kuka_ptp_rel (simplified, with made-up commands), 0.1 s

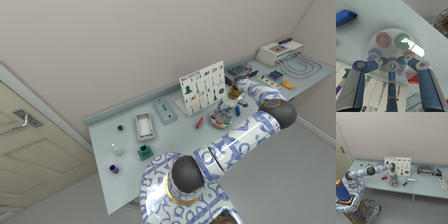R joints 99 63 57 82 -56 65 -123, 275 -503 905, -1 -1 -100, 0 100 -1, 29, tips 0 -21 146, 20 12 146, -21 12 147. Torso joints 578. Base. Camera 5 112 1596, 53 -32 -78, -52 -86 0

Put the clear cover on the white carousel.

GRIP(31.2)
SET_thumb({thumb_x 0.0, thumb_y -2.0, thumb_z -0.4})
SET_index({index_x 1.5, index_y 1.2, index_z -0.4})
